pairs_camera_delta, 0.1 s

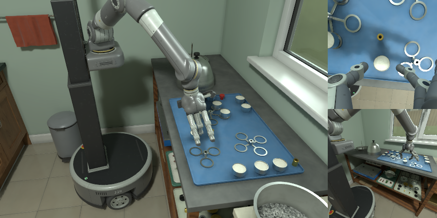R 145 75 1085, 19 81 56, 20 52 -83, 71, tips 0 -48 176, 30 125 157, 0 46 178, -30 125 157. Base. Camera 1508, -2 -84 -54

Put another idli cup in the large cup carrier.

position x=+1 y=+20 z=+12 rotation rx=-0.1 ry=+0.1 rz=-0.1 grip=-9 thumb thumb_x=+0 thumb_y=+5 thumb_z=+0 index index_x=+0 index_y=+0 index_z=+0 middle middle_x=+0 middle_y=-5 middle_z=+0 ring ring_x=+0 ring_y=+0 ring_z=+0
